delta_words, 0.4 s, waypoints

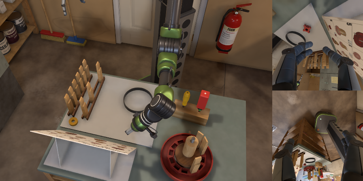R -395 1002 1429, 29 95 -11, 67 -12 73, 126, tips 0 -75 146, 12 74 147, -12 74 147. L -6 1009 570, -23 90 36, -75 8 -66, 26, tips 0 22 145, 12 -21 147, -12 -21 146. Base. Camera 1233, 0 80 60, 100 0 0

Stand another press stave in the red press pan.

R away 1 tipaway 0i500500500 L left 108 up 4 away 117 tipnear 14 cw 28 tipright 8i500500500m500500500 B500500500
